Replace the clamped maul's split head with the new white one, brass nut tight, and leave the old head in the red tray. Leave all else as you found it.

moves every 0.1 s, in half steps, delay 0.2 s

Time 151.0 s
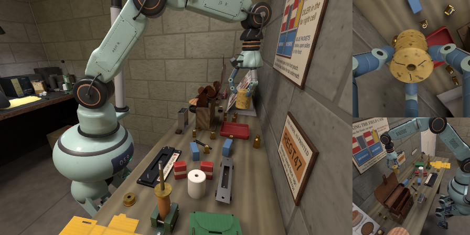C524 R568543407499600500492500600047t500469646i527516646m471517646e481465402

R533538588
R526558572
R519580553
R510594528
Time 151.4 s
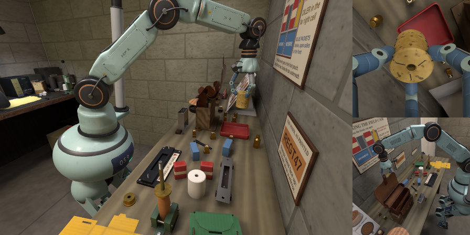C524 R575551427500600499491501600047t500469646i527516646m471517646e490474410

R502596510
R498584501
R499572498
R499548498
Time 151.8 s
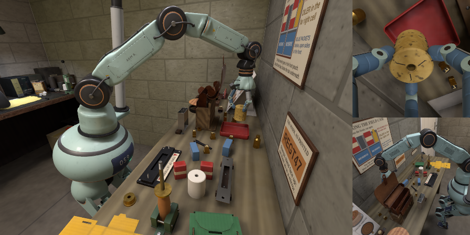C524 R577571432500600500491500600047t500469646i527516646m471517646e496482414

R499532498
R500512500500500500500
hold
hold
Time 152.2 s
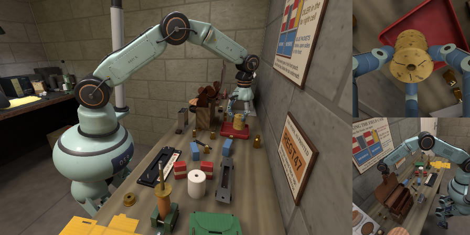C524 R577581432500600500491500600047t500469646i527516646m471517646e499486415

hold
R499512498
R499526498
R500532500
R500532500
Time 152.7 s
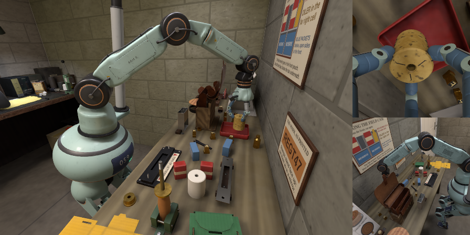C524 R577582432500600500491500600047t500469646i527516646m471517646e499486415

R500524500
R500516500
hold
hold
